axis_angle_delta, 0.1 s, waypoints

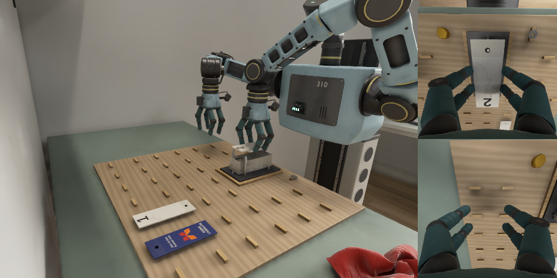R 345 -256 101, 0 0 -100, -2 100 0, 56, tips 19 -36 131, 19 36 131, -19 36 131, -19 -35 131. L 319 -37 102, 0 0 -100, -1 100 0, 44, tips 19 30 131, 19 -30 131, -19 -30 131, -19 30 131. Base. Camera 837 515 357, -51 -80 -31, -85 53 3

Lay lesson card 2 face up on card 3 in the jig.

right position: 0.0 0.0 0.0; rotation: 0.10 0.19 -0.98 0.3; gripper: 5.5; thumb: 0.0 0.0 0.0; index: 0.0 0.0 0.0; middle: 0.0 0.0 0.0; ring: 0.0 0.0 0.0
left position: 0.3 0.1 -0.2; rotation: 0.30 -0.58 -0.76 0.4; gripper: 3.1; thumb: 0.0 -0.4 -0.1; index: 0.0 0.8 -0.2; middle: 0.0 0.8 -0.1; ring: 0.0 -0.8 -0.2
base: 0.0 0.1 0.0
